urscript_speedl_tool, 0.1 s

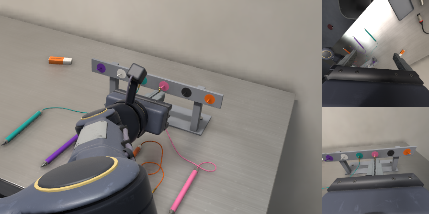R 28 410 659, 38 21 90, 92 -1 -39, 2. L -248 207 682, 0 100 0, -38 0 93, 110. Camera 501, 5 55 83, 100 -8 0

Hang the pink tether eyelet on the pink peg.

speedl(in_tool([-0.002, 0.003, 0.004, 0.00, 0.00, 0.00]), a=5) # right
rq_move(255) # right
speedl(in_tool([0.000, 0.000, 0.000, 0.00, 0.00, 0.00]), a=5) # left
rq_move(0) # left
